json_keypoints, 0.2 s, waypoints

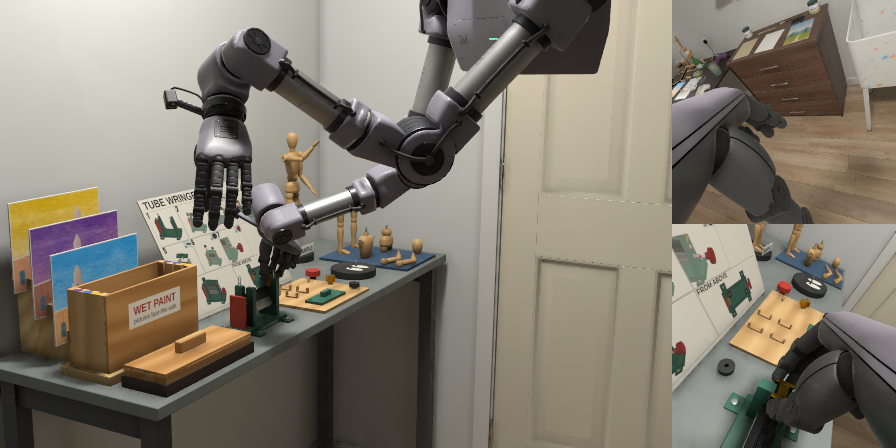R 372 -439 101, 19 -19 -96, -70 -71 0, 16, tips 14 32 125, 22 63 126, 5 63 125, -12 43 55, -28 40 51. L 597 197 373, 12 -2 -99, -13 -99 0, 96, tips 15 12 123, 26 -105 124, 5 -106 125, -16 -106 122, -40 -102 103. Base. Camera 767 1425 601, -28 -94 -20, -96 28 0
{"right": {"points": [349.0, -416.1, 216.9, 385.0, -425.9, 101.4, 359.5, -451.6, 101.3], "thumb": [14.0, 31.8, 124.6], "index": [21.9, 62.8, 125.5], "middle": [5.0, 63.1, 125.1], "ring": [-11.8, 42.9, 55.3], "little": [-27.8, 40.3, 51.1]}, "left": {"points": [583.4, 199.5, 492.5, 589.8, 140.0, 373.4, 604.9, 255.0, 373.2], "thumb": [15.0, 12.0, 123.1], "index": [25.9, -105.4, 124.4], "middle": [5.0, -106.2, 125.3], "ring": [-16.1, -106.4, 121.7], "little": [-39.7, -102.0, 103.2]}, "base": [0.0, 0.0, 0.000]}

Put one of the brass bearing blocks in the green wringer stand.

{"right": {"points": [349.3, -415.3, 210.8, 380.0, -430.4, 95.3, 365.2, -445.3, 95.2], "thumb": [15.0, 45.9, 120.4], "index": [20.9, 55.2, 123.3], "middle": [5.0, 56.9, 122.3], "ring": [-11.7, 42.9, 55.2], "little": [-27.6, 40.4, 51.1]}, "left": {"points": [583.4, 199.6, 492.5, 589.8, 140.0, 373.5, 605.0, 255.0, 373.2]}, "base": [-0.1, -0.1, 0.000]}
